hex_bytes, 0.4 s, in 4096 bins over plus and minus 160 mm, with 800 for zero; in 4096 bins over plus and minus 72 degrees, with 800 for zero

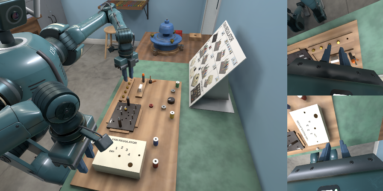R -158 406 219, 0 100 0, -20 0 -98, 30. L -89 476 701, 0 100 -2, 70 1 71, 26. Base. Camera 548, -2 65 76, 100 3 0

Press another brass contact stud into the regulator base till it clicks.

800800800800800800BA685D84A8DB7FB801821C37800800800
